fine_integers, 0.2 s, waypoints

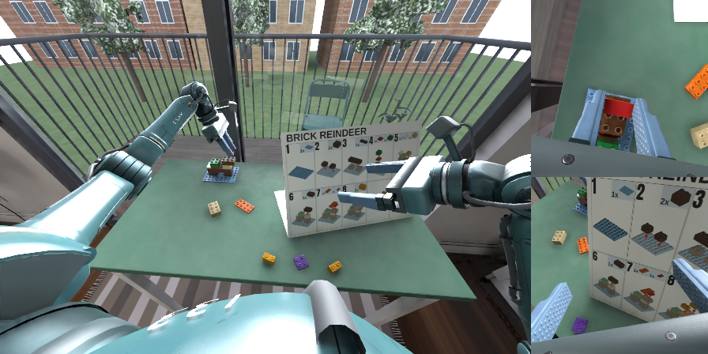R 425 -94 227, 45 69 -56, 85 -52 5, 110. L 605 297 123, 8 -40 -91, -98 -21 1, 31. Base. Camera 110 23 483, 72 21 -67, 28 -96 0
42550,-9355,22686,-21239,-12326,-11610,11000,60480,29675,12287,22055,-17857,4616,3054,0,0,0

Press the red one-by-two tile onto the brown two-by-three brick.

42543,-9338,22691,-21234,-12327,-11607,11000,60661,29504,11684,22056,-17852,4651,71,-1,39,-1
